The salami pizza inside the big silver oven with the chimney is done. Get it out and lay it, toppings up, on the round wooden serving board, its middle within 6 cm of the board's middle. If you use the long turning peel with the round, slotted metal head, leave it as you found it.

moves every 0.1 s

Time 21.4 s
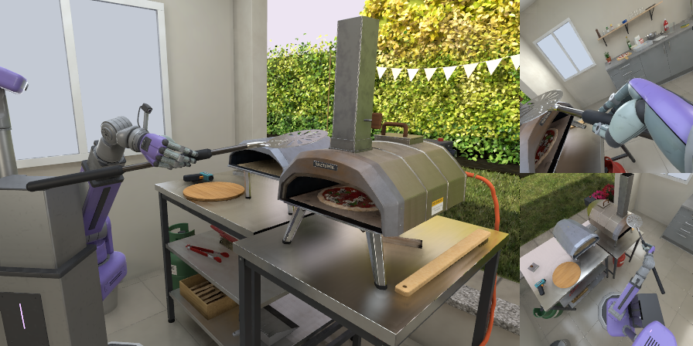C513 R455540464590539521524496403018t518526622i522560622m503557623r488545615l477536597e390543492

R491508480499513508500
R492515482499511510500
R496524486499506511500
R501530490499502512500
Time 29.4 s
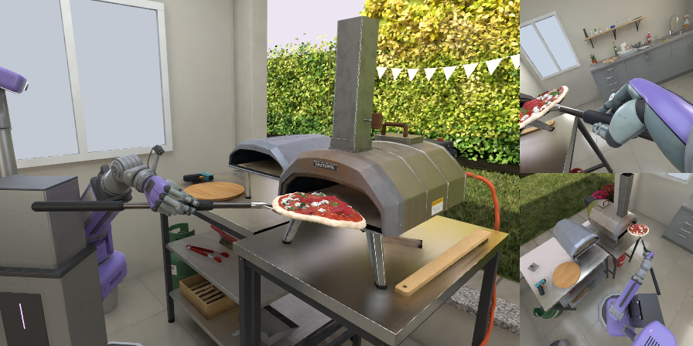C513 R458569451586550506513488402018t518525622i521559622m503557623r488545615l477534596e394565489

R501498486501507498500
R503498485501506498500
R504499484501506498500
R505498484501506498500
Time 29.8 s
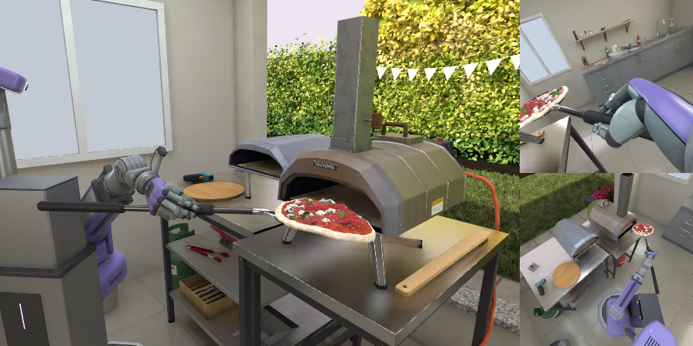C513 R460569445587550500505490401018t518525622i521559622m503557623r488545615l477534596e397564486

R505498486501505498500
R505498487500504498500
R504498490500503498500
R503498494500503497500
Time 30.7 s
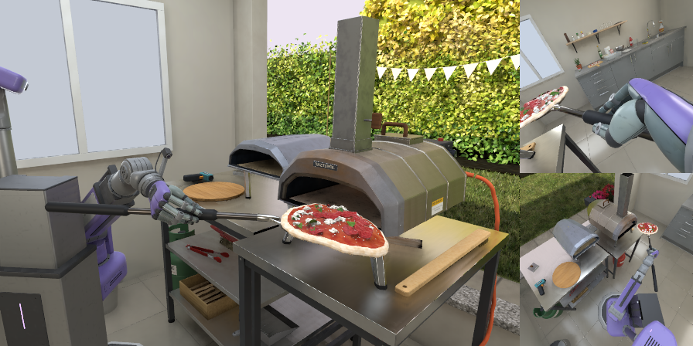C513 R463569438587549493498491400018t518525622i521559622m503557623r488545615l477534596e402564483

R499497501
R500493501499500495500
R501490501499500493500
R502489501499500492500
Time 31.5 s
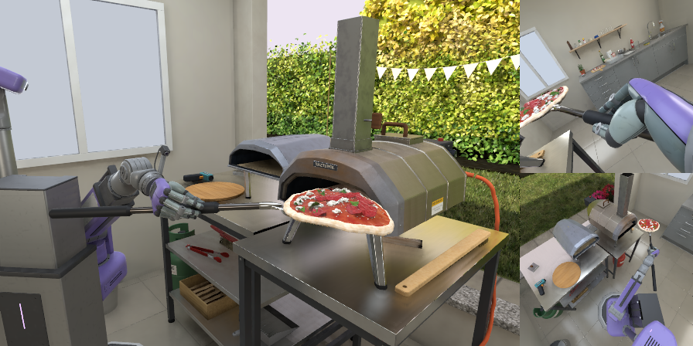C513 R464565437591542493497491401018t518525622i521559622m503557623r488545615l477534596e402564482

hold
R499497502
R499494502
R499489501e500491500
R499485501
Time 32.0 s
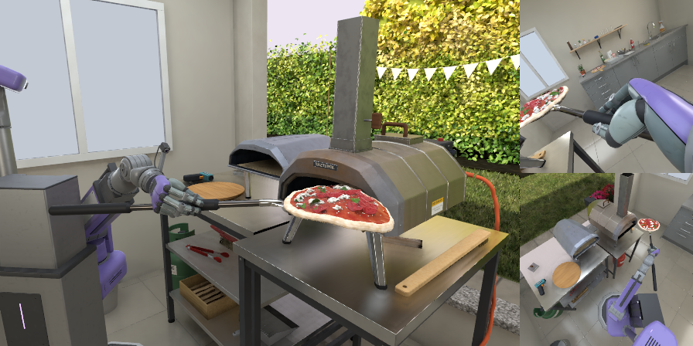C513 R464563437591542493497491401018t518525622i521559622m503557623r488545615l477534596e402562483

R499482501e500484500
R499479502e500481500
R499474502e500476500
R499472501e500474499
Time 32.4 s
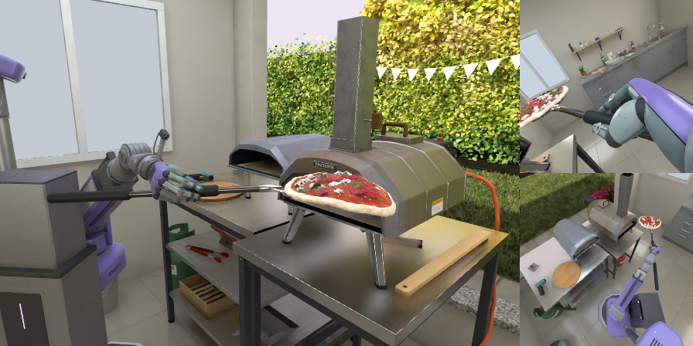C513 R464554437591542493497491401018t518525622i521559622m503557623r488545615l477534596e402554483

R499473501e500475499
R499475501e500477500
R499475502e499477500
R498475502e499477500
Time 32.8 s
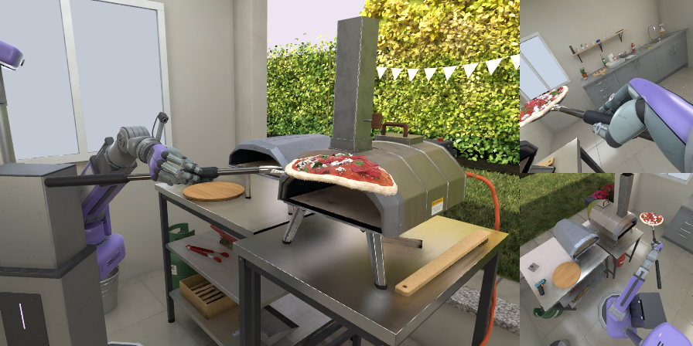C513 R464544437591542493497491400018t518525622i521559622m503557623r488545615l477534596e402543483

R498475501e499477500
R499475501e500477499
R499474501e500477499
R499475502e500477500
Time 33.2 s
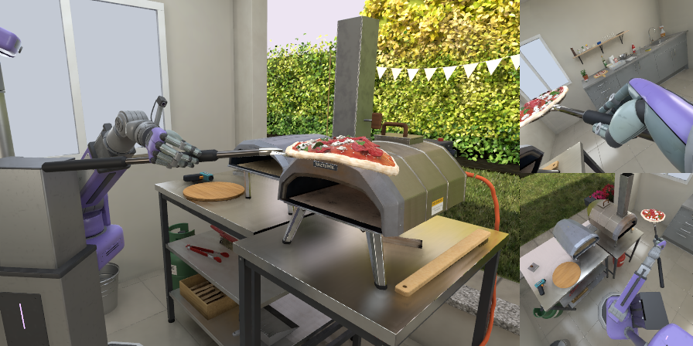C513 R464533437591542493497491401018t518525622i521559622m503557623r488545615l477534596e402533482

R499475501e500477500
R499475501e500477499
R499475501e500477500
R499475502e500477500
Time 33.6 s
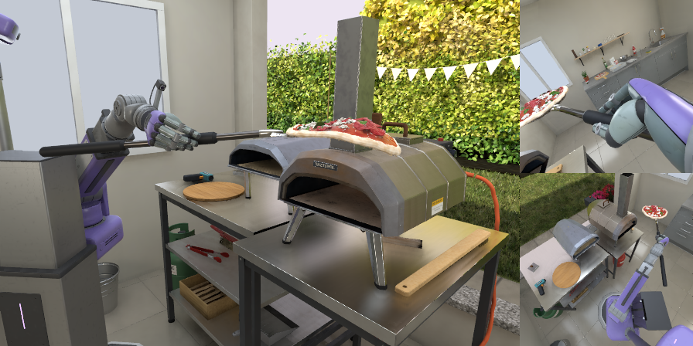C513 R464523437591542493497491400018t518525622i521559622m503557623r488545615l477534596e402523482

R499475502e500477500
R498476502e499478500
R498475501e499477499
R499474501e500476499
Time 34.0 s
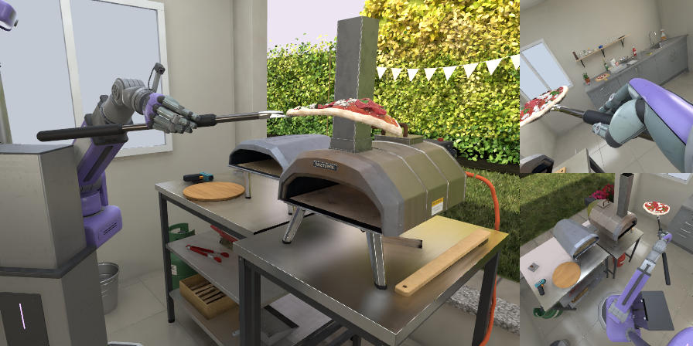C513 R464513437591542493497491400018t518525622i521559622m503557623r488545615l477534596e402513483

R499474501e500476500
R499476502e500478500
R499476502e500478500
R499475502e500477500
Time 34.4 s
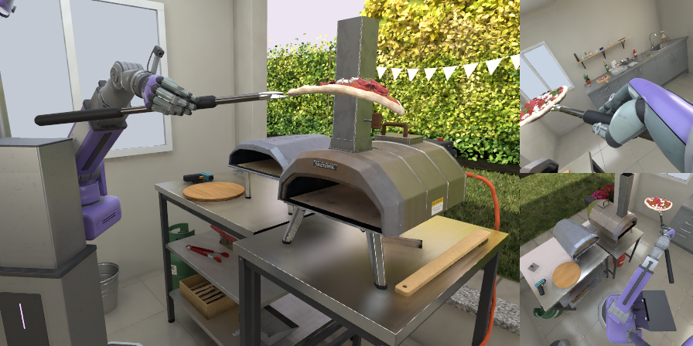C513 R464503437591542493497491401018t518525622i521559622m503557623r488545615l477534596e402503483

R499474501e500476499
R498477501e499479500
R498481502e499482500
R499485502e500487500
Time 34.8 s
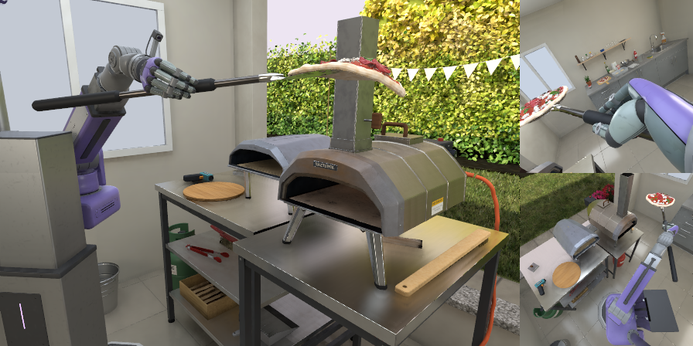C513 R464495437591542493497491400018t518525622i521559622m503557623r488545615l477534596e402494483

R499488502
hold
hold
hold
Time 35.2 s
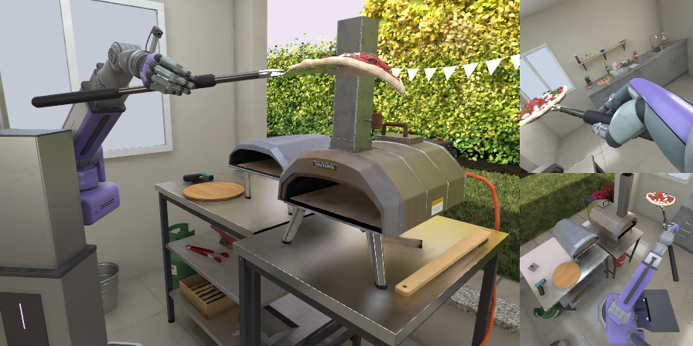C513 R464493437591542493497491400018t518525622i521559622m503557623r488545615l477534596e402492483

hold
R499496502
R499491504499499496500
R500485507498498493500
R501477512498497490500
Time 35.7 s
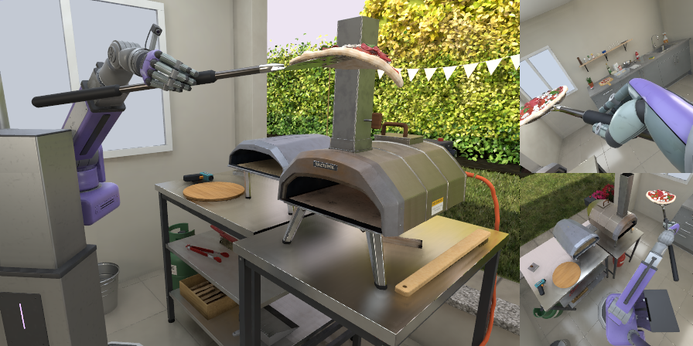C513 R464491438592539494498490401018t518525622i521559622m503557623r488545615l477534596e402491483

R502470515498495489500
R503463518498494490500
R502459519498494491500
R502456521498493493500
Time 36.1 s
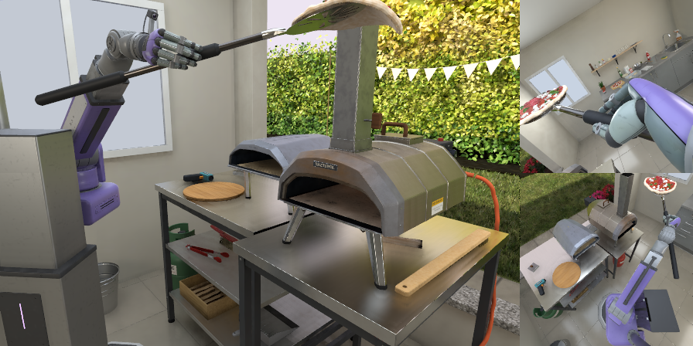C513 R466476445596528500504487401018t518525622i521559622m503557623r488545615l477534596e401484486

R501454522499491494500
R500455524499490496500
R499458525499489497500
R499465527500488497500
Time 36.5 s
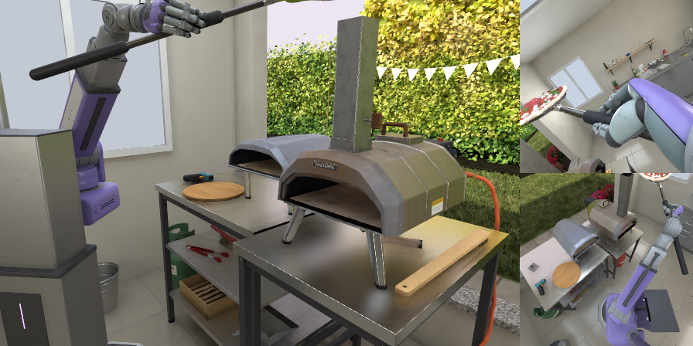C513 R467458456596525513517486403018t518525622i521559622m503557623r488545615l477534596e399470488

R499471527500486497500
R498480528500485498500
R498488529500484498500
R498496529500484498500
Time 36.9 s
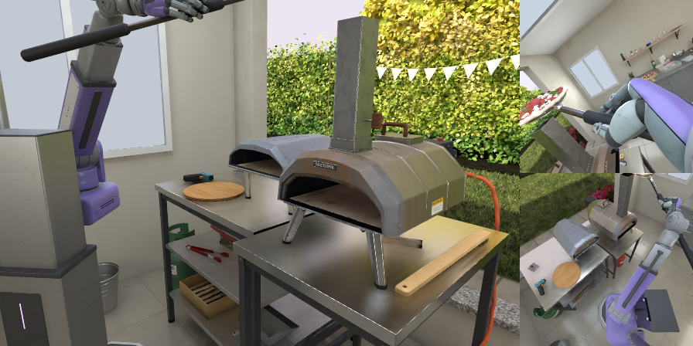C513 R467449466592525530534486407018t518525622i521559622m503557623r488545615l477534596e397462488

R499503529500484498500
R499509529500484498500
R500514529500484499500
R500519528500484499500
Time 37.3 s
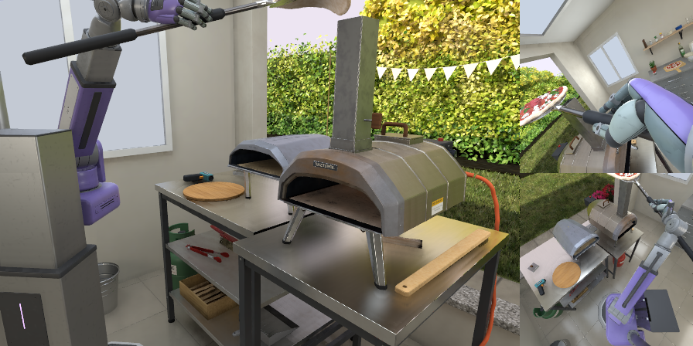C513 R466453481581525552557485419018t518525622i521559622m503557623r488545615l477534596e396466488

R500523528500484499500
R500526528501485499500
R501529529501485499500
R501531530501485499500
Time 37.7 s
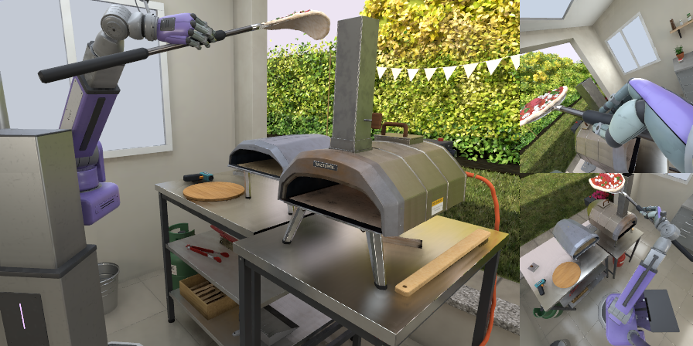C513 R466462492569526567572485432018t518525622i521559622m503557623r488545615l477534596e398475489

R501532529501485499500
R501532529501485499500
R502533530501485499500
R502535531501485499500
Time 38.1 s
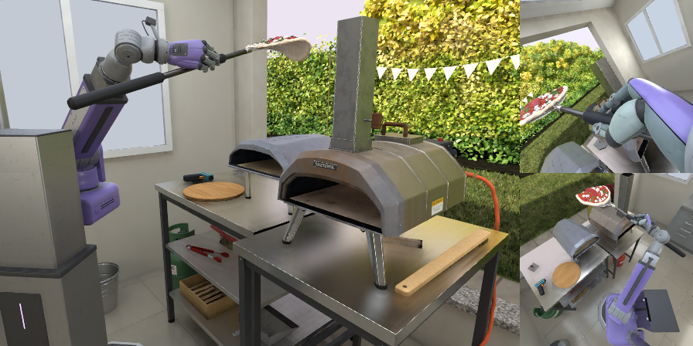C513 R467478506551526582586485451018t518525622i521559622m503557623r488545615l477534596e402488490

R502535531501485499500
R502535532501485499500
R502536533501486500500
R502537534501486500500
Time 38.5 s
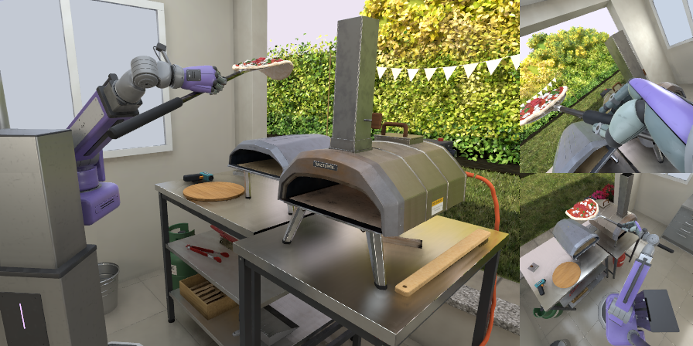C513 R468494520532526591594484471018t518525622i521559622m503557623r488545615l477534596e407501494

R502537534501486500500
R501538535501486500500
R501538536501486500500
R501539538501485500500
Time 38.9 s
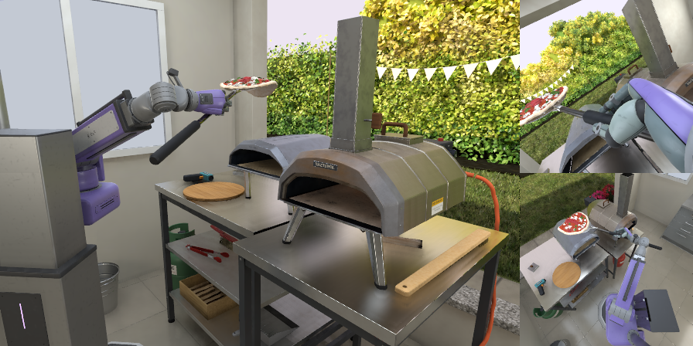C513 R468510535513527595598484491018t518525622i521559622m503557623r488545615l477534596e414514500

R501539538501486500500
R500539538501486500500
R499539538501487500500
R497539539501487500500
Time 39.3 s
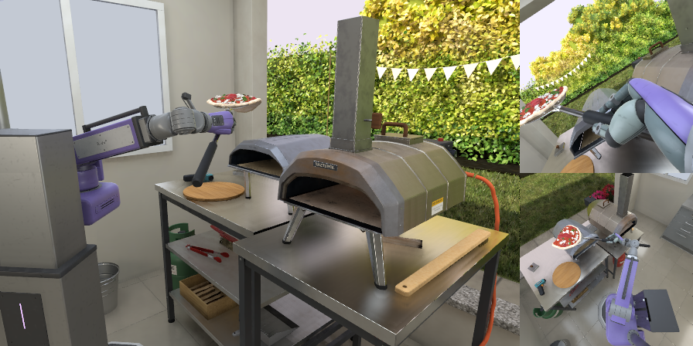C513 R468528551493527596598484512018t518525622i521559622m503557623r488545615l477534596e422528508

R496539539501488500500
R495539539501489500500
R494540538501490501500
R493540537501490501500
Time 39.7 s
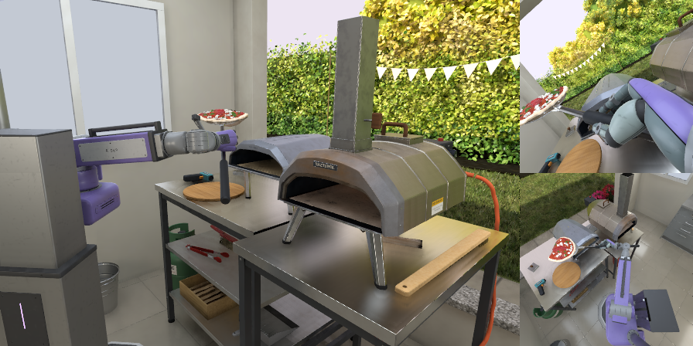C513 R466545568477527593595484528018t518525622i521559622m503557623r488545615l477534596e428541519

R493540537502491501500
R492541536502492500500
R493542535501492500500
R494543533501493501500
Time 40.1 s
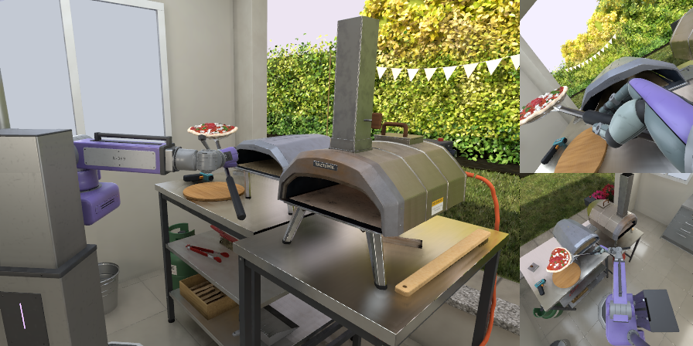C513 R464563583466527590590484540018t518525622i521559622m503557623r488545615l477534596e432556530

R495545531500494501500
R498546527499495500500
R501546523498496499500
R504544518495498499500
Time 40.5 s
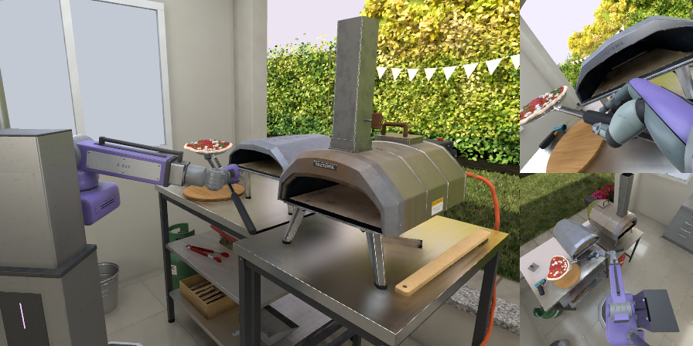C513 R463583595459530586587484547018t518525622i521559622m503557623r488545615l477534596e436571539

R506540514493500498500
R506532511493500498500
R506524508493500498500
R505517505495501498500
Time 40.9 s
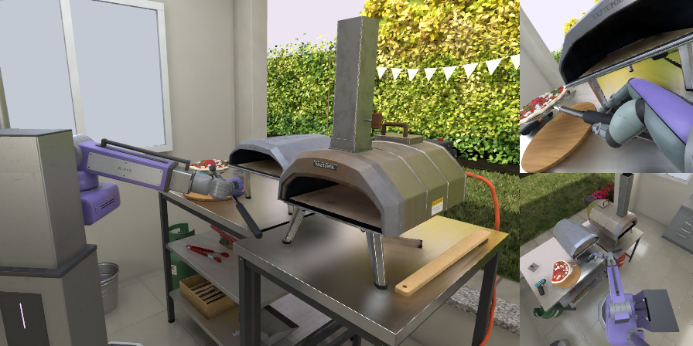C513 R466598600459540582586487549018t518525622i521559622m503557623r488545615l477534596e440579544

R504511503497501499500
R502504501499500500500
hold
hold
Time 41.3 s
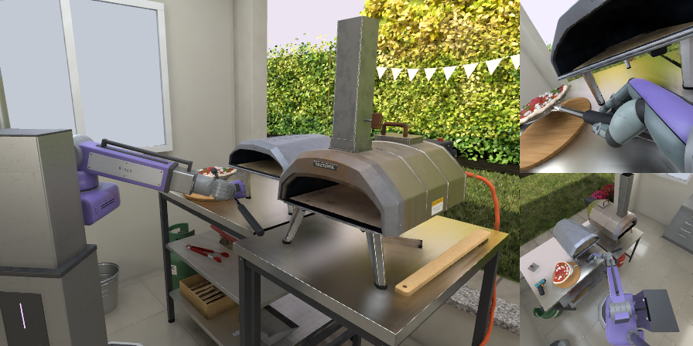C513 R468603601460546580586488550018t518525622i521559622m503557623r488545615l477534596e441580545

hold
R499498500503500502500
R499499500
R497502498502500503500
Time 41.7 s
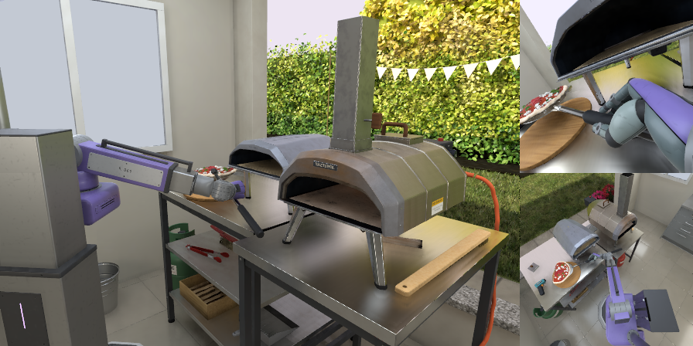C513 R468603601460545580586489550018t518525622i521559622m503557623r488545615l477534596e441580545

R496506495500500503500
R498506492499500502500
R502504490497500500500
R503504489496500499500
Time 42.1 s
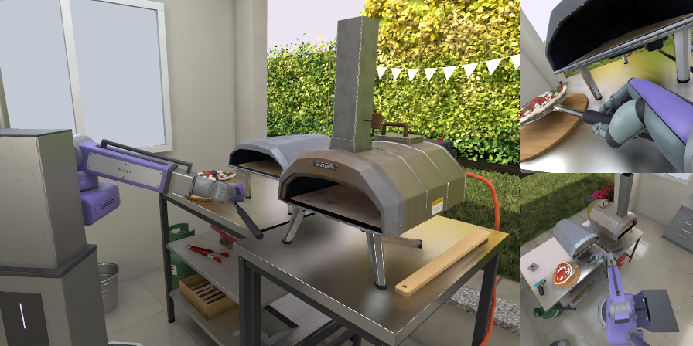C513 R468606597460548578586492550018t518525622i521559622m503557623r488545615l477534596e441581543

R503505489496501499500
R502503492496501498500
R502498495494500497500
R500489498492500497500
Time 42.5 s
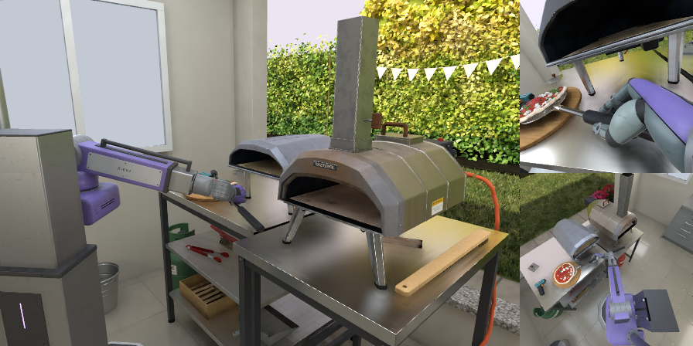C513 R469608594462557573586494550018t518525622i521559622m503557623r488545615l477534596e441579542

R499479501490501497500
R497466506488500496500
R495456510486500495500
R494452513486500495500
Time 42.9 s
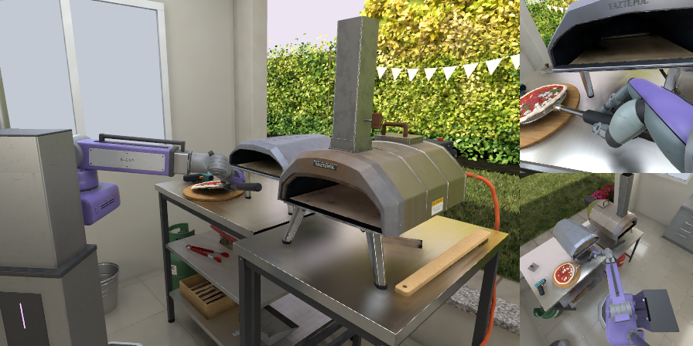C513 R468593596467573560586498550018t518525622i522559622m503557623r488545615l477534596e437561547

R494451515486500495500
R494453515487500495500
R495457513488500495500
R499469501491500496500
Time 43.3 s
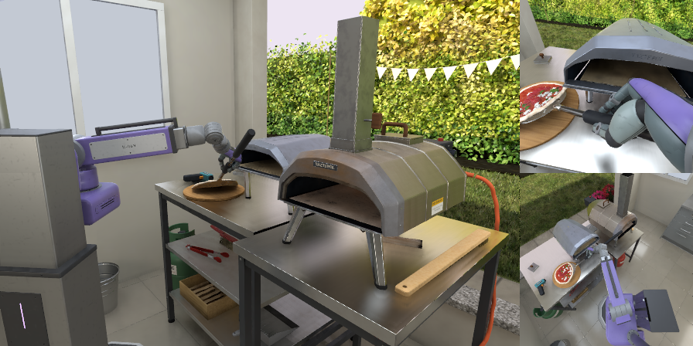C513 R466576601473586543586502550018t518525622i522559622m503557623r488545615l477534596e433539558

R503481487495500498500
R506491474
R508496467
R509498465500500500500
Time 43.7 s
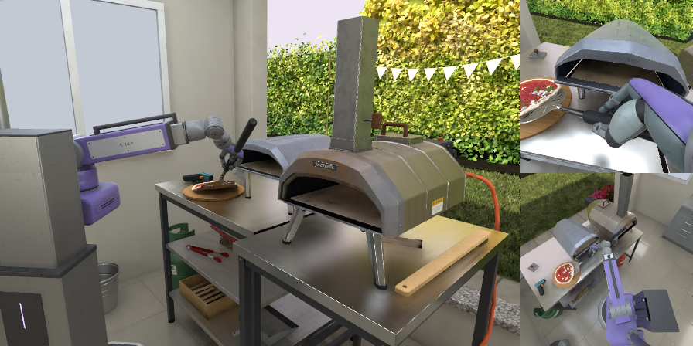C513 R469573589474587541587502550018t519525622i522560622m503557623r488545615l477534596e434534552

R508499465
R508499465
R509499466
R510499466
